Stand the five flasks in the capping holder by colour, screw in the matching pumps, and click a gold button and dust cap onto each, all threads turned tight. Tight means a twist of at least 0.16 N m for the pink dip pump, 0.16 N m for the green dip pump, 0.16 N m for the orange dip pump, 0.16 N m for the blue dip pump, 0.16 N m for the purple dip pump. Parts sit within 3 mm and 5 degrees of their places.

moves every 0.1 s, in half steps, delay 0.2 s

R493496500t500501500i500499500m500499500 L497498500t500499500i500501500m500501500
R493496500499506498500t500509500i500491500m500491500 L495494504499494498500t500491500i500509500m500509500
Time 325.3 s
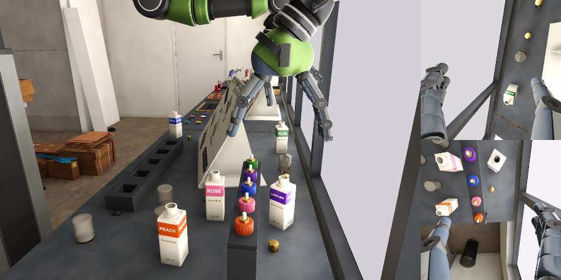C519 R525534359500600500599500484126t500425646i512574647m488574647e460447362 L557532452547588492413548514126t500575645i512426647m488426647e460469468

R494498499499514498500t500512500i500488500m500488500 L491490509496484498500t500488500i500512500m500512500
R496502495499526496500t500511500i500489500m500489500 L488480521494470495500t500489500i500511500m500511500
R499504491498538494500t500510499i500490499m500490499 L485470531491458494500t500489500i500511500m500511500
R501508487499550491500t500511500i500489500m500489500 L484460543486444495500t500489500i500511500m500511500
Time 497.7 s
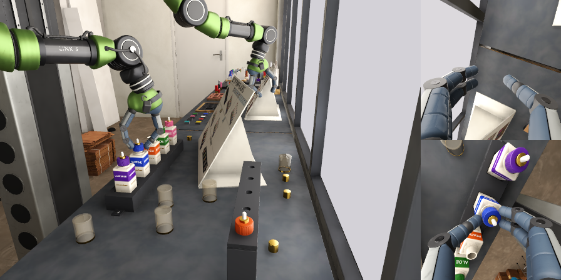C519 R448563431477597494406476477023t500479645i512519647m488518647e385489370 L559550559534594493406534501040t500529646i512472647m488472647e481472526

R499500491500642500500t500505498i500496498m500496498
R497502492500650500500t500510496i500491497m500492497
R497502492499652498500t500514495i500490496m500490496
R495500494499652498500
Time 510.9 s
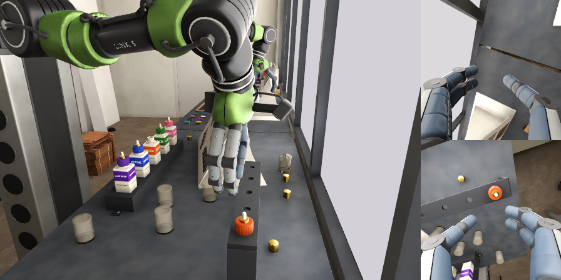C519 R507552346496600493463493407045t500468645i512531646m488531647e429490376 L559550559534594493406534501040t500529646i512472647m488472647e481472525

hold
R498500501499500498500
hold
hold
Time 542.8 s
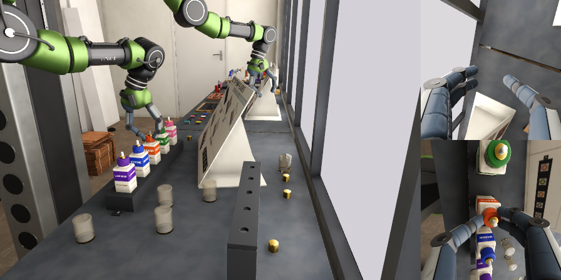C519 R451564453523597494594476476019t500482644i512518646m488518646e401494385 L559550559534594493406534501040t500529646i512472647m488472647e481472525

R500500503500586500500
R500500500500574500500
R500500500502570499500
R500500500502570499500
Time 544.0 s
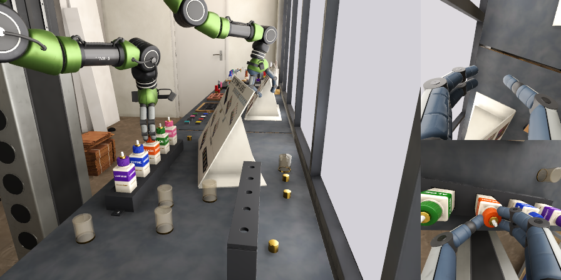C519 R452564453500597476500476403019t500482644i512518646m488518646e399493382 L559550559534594493406534501040t500529646i512472647m488472647e481472525

R502500499499556498500
R500500500499536498500
hold
R499500498500496500500
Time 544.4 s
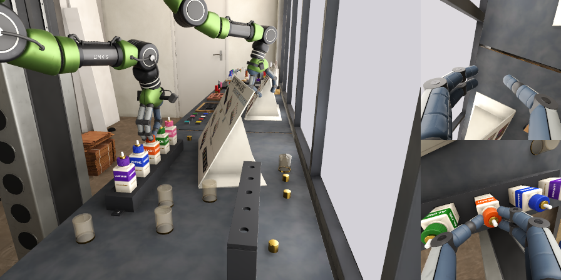C519 R452564453491597478465476409019t500483644i512518646m488518646e399493382 L559550559534594493406534501040t500529646i512472647m488472647e481472525

Rt500521491i500479491
hold
hold
hold
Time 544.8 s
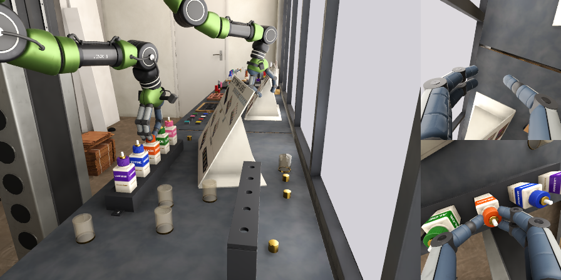C519 R452564454491597478466476409018t500483644i512519646m488517646e399493382 L559550559534594493406534501040t500529646i512472647m488472647e481472525

Rt500516494i500484494m500485494
R499498498t500505498i500494498m500495498
Rt500499500i500501500m500501500
Rt500498500i500502500m500502500
Rt500497500i500503500m500503500
Rt500496500i500504500m500504500
Rt500491501i500508500m500509500
Rt500493501i500506500
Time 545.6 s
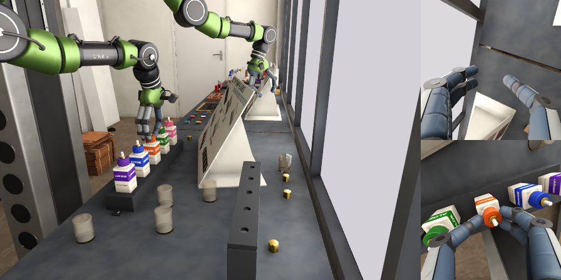C519 R452564454491597477465476409026t500479644i512523647m488521647e399493382 L559550559534594493406534501040t500529646i512472647m488472647e481472525

Rm500505500
Ri500501500
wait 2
R497496500
R496480498
R498458497
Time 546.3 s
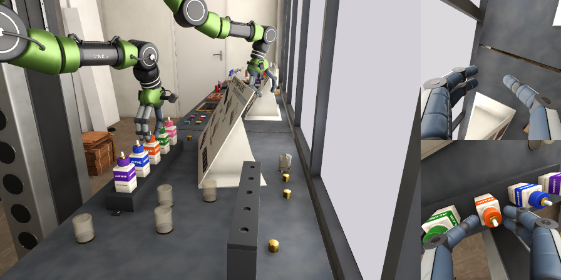C519 R452564454491597477465476409040t500472645i512528647m488528647e399493382 L559550559534594493406534501040t500529646i512472647m488472647e481472525

R498432497
R499418498
R497422500
R497438500
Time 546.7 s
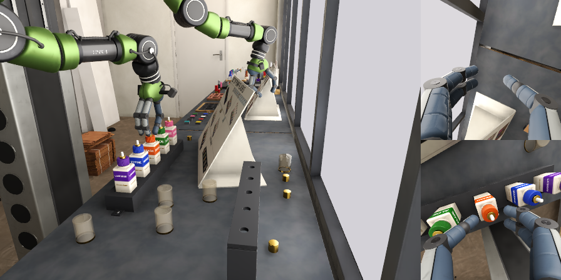C519 R452557453491597478465476409040t500472645i512528647m488528647e398493381 L559550559534594493406534501040t500529646i512472647m488472647e481472525

R497462500
hold
hold
hold
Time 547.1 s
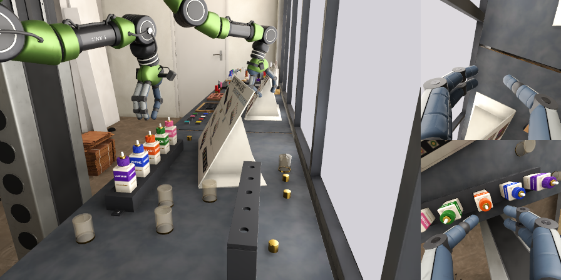C519 R452547454491597478465476409040t500472645i512528647m488528647e398493381 L559550559534594493406534501040t500529646i512472647m488472647e481472525

hold
hold
L494498502 B502499500
L492498506 B503497500
L488498511 B505495500
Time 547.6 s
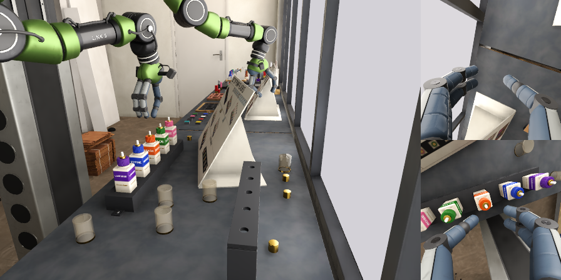C519 R452547454491597477465476409040t500472645i512528647m488528647e399493381 L559550559534594493406534501040t500529646i512472647m488472647e481472525

L486496515 B507493500
L483496517 B509492500
L481498521 B509491500
L479498525 B510491500
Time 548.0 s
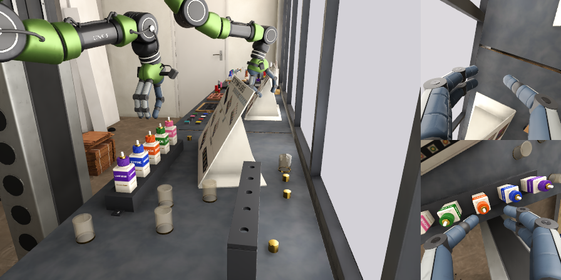C519 R454547450491597477465476409040t500472645i512528647m488528647e401493378 L559550558534594493406534501040t500529646i512472647m488472647e482472523

L477498529 B511490501
L475496530 B512489501
L477498529 B511489500
L475496528 B511489500
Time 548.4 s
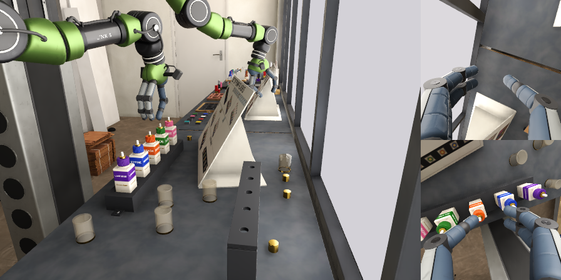C519 R458547446491597477466476409040t500472645i512528647m488528647e405493373 L559550558534594492406534501040t500529646i512472647m488472647e484473520

L475498528 B511490500
L475498528 B511490500
L477498526 B510491500
L479498522 B508492501
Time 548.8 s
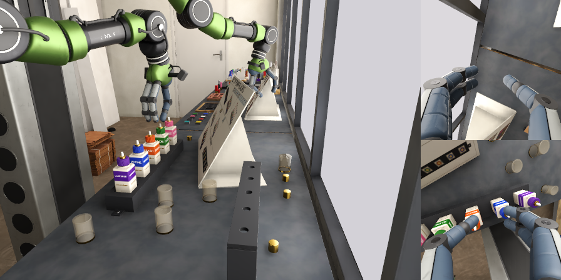C519 R462547440491597478465476409040t500472645i512528647m488528647e408493368 L560550558534594493406534501040t500529646i512472647m488472647e486474517

L483498517 B507493501
R496498498 L485498513 B506495500
L488496511 B504497500
B502498500
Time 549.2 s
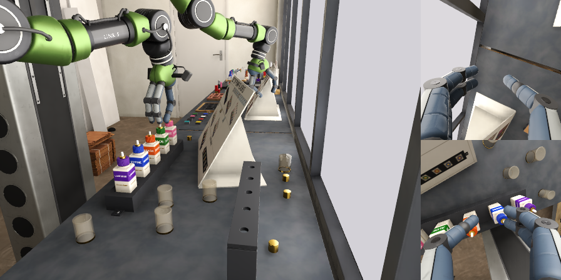C519 R464547436491597477466476409040t500472645i512528647m488528647e411493364 L559550558534594493406534501040t500529646i512472647m488472647e487474515

L495498504
hold
hold
hold
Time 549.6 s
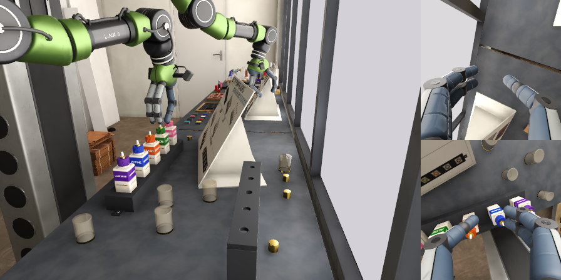C519 R465547436491597477466476409040t500472645i512528647m488528647e411493364 L559550559534594493406534501040t500529646i512472647m488472647e487474514

hold
R499502498 L499496498
R499508498e501510502 Le500510500
R497520500e501522502 Le497524500
R497530500e501532502 Le495538496
